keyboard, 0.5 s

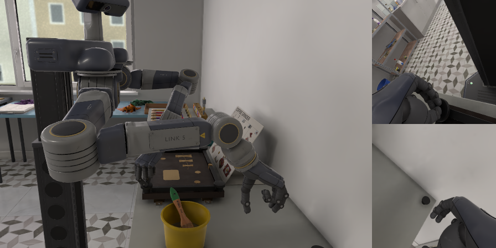R 192 372 612, 1 100 0, 98 -1 21, 53, tips 15 13 124, 23 81 125, 6 80 125, -10 40 66, -22 39 60. L -134 471 926, 3 100 2, 66 -3 75, 0, tips 15 -40 123, 23 -54 123, 6 -55 124, -10 -40 66, -21 -39 59. Base. Camera 555, 1 26 96, 100 -2 0

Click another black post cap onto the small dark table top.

R> z2 thumb 0 -1 0 index 0 2 0 middle 0 1 0 L> d1 f6 w1 z24 thumb -1 10 2 index 1 -12 3 middle 1 -8 2
